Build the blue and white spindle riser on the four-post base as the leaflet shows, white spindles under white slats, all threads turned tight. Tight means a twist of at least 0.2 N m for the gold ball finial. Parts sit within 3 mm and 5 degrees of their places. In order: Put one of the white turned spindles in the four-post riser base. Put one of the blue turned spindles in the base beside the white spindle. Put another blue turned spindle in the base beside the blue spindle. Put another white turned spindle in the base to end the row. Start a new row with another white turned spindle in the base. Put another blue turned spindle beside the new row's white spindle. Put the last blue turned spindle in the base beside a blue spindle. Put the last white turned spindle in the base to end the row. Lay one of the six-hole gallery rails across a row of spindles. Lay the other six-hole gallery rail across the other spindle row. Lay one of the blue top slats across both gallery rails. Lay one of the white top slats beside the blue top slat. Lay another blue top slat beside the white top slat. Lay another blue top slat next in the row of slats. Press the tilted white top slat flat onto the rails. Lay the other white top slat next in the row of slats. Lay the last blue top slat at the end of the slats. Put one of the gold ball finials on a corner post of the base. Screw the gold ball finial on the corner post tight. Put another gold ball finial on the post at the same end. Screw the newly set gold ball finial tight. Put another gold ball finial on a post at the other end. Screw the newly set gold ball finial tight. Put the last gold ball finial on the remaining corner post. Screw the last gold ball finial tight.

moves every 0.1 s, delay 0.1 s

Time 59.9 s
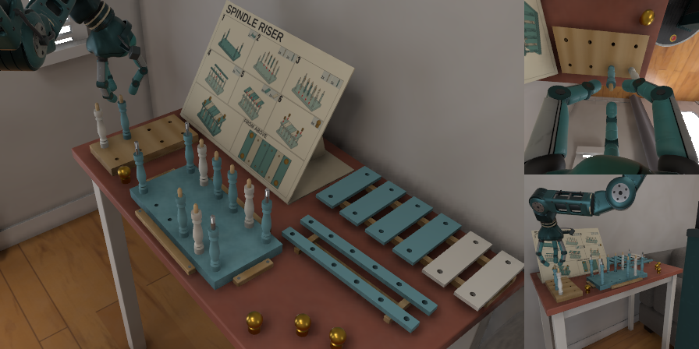C539 R427657516500600500402500479037t500473653i523513652m477513653e408596446

R501508500500499500500t500505500
R501513500t500505500i496497500m505497500
R501516500t500505500i495497500m505497500
R501515500t500505500m505497500
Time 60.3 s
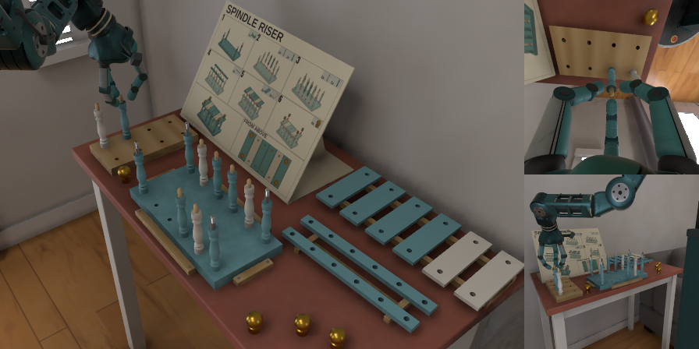C539 R427662516500600500402500478024t500480653i518511653m483510653e409595447

R500510500t500505500i495497500m505497500
R500505500t500505500i495497500m505497500
Rt500505500i495497500m505497500
Rt500502499i497499498m503498498
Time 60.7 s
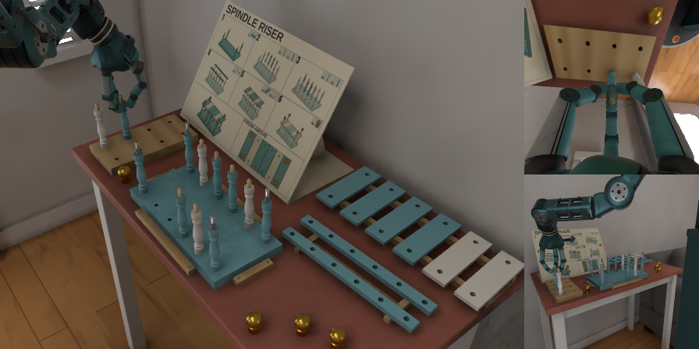C539 R427664516500600500402500478015t500485653i514508654m487508654e409595447

Rt500505497i493496496m507496495
Rt500508495i489494493m511494493
R500499500t500509495m512493493
R500495500t500508496i489494494
R500489499
